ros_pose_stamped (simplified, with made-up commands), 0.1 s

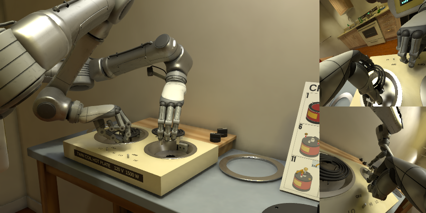R 472 -42 100, 44 -30 -85, 70 -47 53, 1, tips 16 36 130, 26 54 136, 7 51 134, -11 47 59. L 550 -137 122, -12 4 -99, 74 67 -6, 95, tips 9 8 134, 25 -101 136, 7 -105 135, -11 -102 132. Base. Camera -81 -773 412, 67 70 -23, 72 -70 -2
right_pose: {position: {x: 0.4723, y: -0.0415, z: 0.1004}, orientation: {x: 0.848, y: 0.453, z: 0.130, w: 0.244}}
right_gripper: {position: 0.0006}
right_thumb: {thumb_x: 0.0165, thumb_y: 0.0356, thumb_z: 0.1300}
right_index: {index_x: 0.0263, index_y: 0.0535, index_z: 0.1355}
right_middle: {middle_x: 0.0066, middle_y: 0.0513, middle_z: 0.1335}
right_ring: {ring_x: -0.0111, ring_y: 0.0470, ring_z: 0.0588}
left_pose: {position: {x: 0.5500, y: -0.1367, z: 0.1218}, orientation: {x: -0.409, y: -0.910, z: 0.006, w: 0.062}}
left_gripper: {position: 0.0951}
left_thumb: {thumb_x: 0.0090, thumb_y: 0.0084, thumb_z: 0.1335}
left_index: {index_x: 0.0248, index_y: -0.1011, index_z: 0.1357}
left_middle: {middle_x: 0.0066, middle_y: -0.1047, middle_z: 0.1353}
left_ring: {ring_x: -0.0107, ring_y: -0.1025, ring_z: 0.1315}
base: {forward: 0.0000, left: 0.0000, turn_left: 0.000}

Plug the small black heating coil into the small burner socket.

right_pose: {position: {x: 0.4723, y: -0.0415, z: 0.1005}, orientation: {x: 0.848, y: 0.453, z: 0.129, w: 0.244}}
right_gripper: {position: 0.0000}
right_thumb: {thumb_x: 0.0181, thumb_y: 0.0447, thumb_z: 0.1273}
right_index: {index_x: 0.0247, index_y: 0.0501, index_z: 0.1335}
right_middle: {middle_x: 0.0060, middle_y: 0.0474, middle_z: 0.1314}
right_ring: {ring_x: -0.0111, ring_y: 0.0449, ring_z: 0.0639}
left_pose: {position: {x: 0.5500, y: -0.1368, z: 0.1223}, orientation: {x: -0.409, y: -0.910, z: 0.006, w: 0.062}}
left_gripper: {position: 0.0799}
left_thumb: {thumb_x: 0.0090, thumb_y: -0.0283, thumb_z: 0.1366}
left_index: {index_x: 0.0229, index_y: -0.0807, index_z: 0.1358}
left_middle: {middle_x: 0.0071, middle_y: -0.0918, middle_z: 0.1352}
left_ring: {ring_x: -0.0108, ring_y: -0.0968, ring_z: 0.1313}
base: {forward: -0.0002, left: 0.0001, turn_left: 0.000}
